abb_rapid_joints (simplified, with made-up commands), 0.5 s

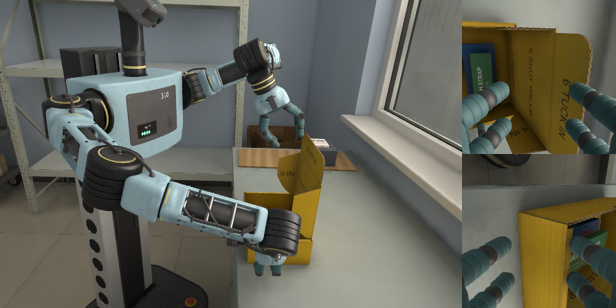R joints 83 26 -101 54 136 -80 -103, 526 -89 840, -34 58 -74, -38 63 67, 49, tips 19 -31 131, 19 34 131, -19 34 131, -19 -31 131. L joints 115 25 -91 102 87 -103 -76, 487 93 1069, 40 25 -88, 75 46 47, 51, tips 19 33 131, 19 -34 131, -19 -34 131, -19 33 131. Torso joints 629. Base. Camera 739 -648 1331, -45 80 -38, 86 50 3
T_ROB_R: MoveAbsJ [83.3,25.9,-101.3,54.0,136.5,-80.1,-102.6], v10, fine, tool0;
T_ROB_R: g_MoveTo 48.8;
T_ROB_R: Set_thumb [18.8,-31.2,130.8];
T_ROB_R: Set_index [18.6,33.9,131.0];
T_ROB_R: Set_middle [-18.6,33.6,131.2];
T_ROB_R: Set_ring [-18.6,-31.1,131.1];
T_ROB_L: MoveAbsJ [115.4,25.3,-91.2,101.9,87.2,-103.1,-75.6], v10, fine, tool0;
T_ROB_L: g_MoveTo 50.8;
T_ROB_L: Set_thumb [18.7,33.5,131.2];
T_ROB_L: Set_index [18.6,-33.5,131.2];
T_ROB_L: Set_middle [-18.6,-33.8,131.1];
T_ROB_L: Set_ring [-18.6,33.1,130.9];
Set_torso [629.4];
Set_base [0.0,0.0,0.0];

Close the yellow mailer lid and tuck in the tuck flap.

T_ROB_R: MoveAbsJ [82.3,25.3,-101.3,52.7,136.0,-79.8,-103.3], v20, fine, tool0;
T_ROB_R: g_MoveTo 37.5;
T_ROB_R: Set_thumb [18.8,-31.3,130.8];
T_ROB_R: Set_index [18.6,27.5,131.0];
T_ROB_R: Set_middle [-18.6,28.1,130.7];
T_ROB_R: Set_ring [-18.6,-31.3,131.1];
T_ROB_L: MoveAbsJ [116.8,20.7,-92.9,94.7,81.1,-102.4,-80.2], v100, fine, tool0;
T_ROB_L: g_MoveTo 51.2;
T_ROB_L: Set_thumb [18.7,33.3,131.1];
